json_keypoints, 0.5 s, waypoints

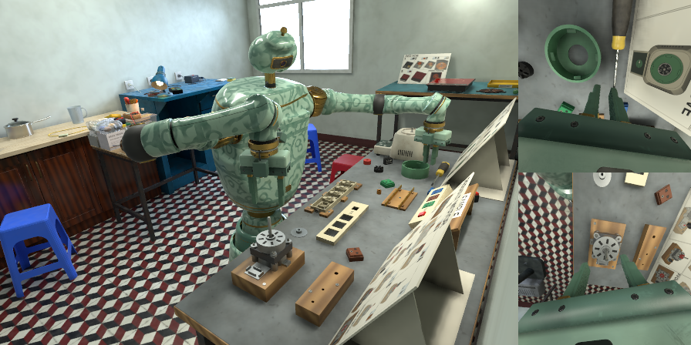R 427 -337 209, 0 -1 -100, 87 50 0, 56. L 516 414 88, 0 0 -100, 100 -7 0, 17. Base. Camera 954 -807 581, -70 60 -39, 67 73 -8
{"right": {"points": [426.9, -336.2, 329.2, 394.5, -355.8, 209.2, 460.5, -317.8, 209.3]}, "left": {"points": [515.6, 413.3, 208.3, 534.3, 412.2, 88.4, 497.5, 414.8, 88.3]}, "base": [0.0, 0.0, 0.000]}

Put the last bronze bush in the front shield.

{"right": {"points": [427.7, -336.3, 329.1, 394.4, -355.8, 209.3, 460.5, -317.9, 209.0]}, "left": {"points": [460.4, 278.6, 199.6, 474.4, 268.2, 79.5, 444.7, 290.2, 79.8]}, "base": [0.1, 0.7, -0.001]}
